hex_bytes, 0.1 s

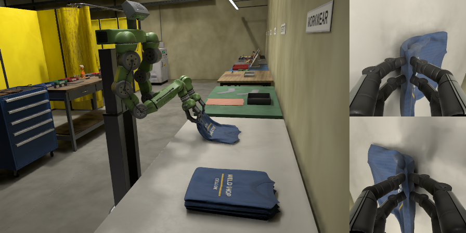R 121 513 1668, 44 89 -12, -86 45 23, 2, tips 19 -10 147, 18 9 147, -18 10 147, -18 -9 147. L 170 513 1847, 44 89 -11, 86 -45 -23, 3, tips 19 9 147, 18 -10 146, -18 -9 147, -18 10 147. Base. Camera 1448, -1 28 96, 100 5 0

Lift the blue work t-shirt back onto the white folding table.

8058AD8447B980F7FBFFF80080080080080080080080080080080080080674583982B80A805FFF800800800800800800800800800800800800800800800
